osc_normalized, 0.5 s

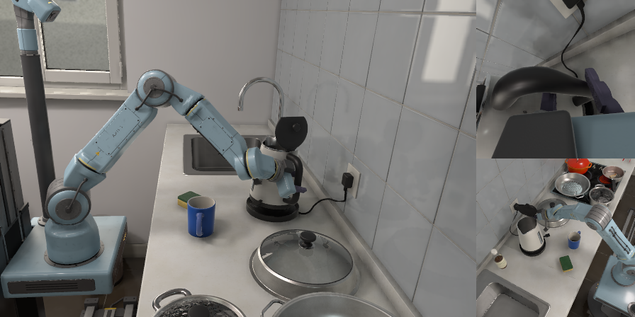R 732 16 166, 86 37 -37, 12 -83 -55, 42. Base. Camera 390 -1032 633, 14 92 -36, 99 -12 5

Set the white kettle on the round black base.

[-0.015, -0.007, -0.117, -0.023, -0.022, 0.000, 0.12, 0.000, 0.000, 0.000]
